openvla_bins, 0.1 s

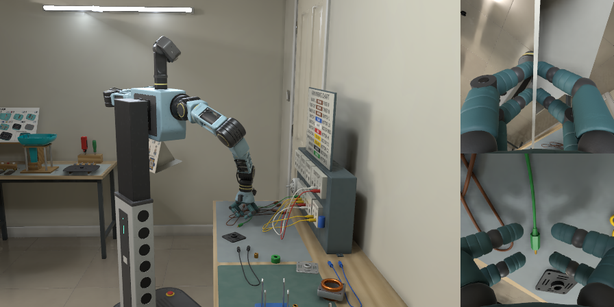R 62 302 1884, -5 99 14, 84 12 -53, 25, tips 19 -20 109, 19 21 109, -19 21 109, -19 -21 109. L -481 -177 2516, -21 98 5, 78 13 61, 0, tips 19 4 129, 19 -9 129, -19 -9 130, -19 3 129. Base. Camera 713, 1 -98 -21

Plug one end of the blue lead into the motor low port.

128 135 130 128 128 128 39 128 131 128 128 126 128 128 126 128 128 130 128 128 128 128 128 128 128 0 128 128 128 128 128 128 128 128 128 128 128 128 128 128 128
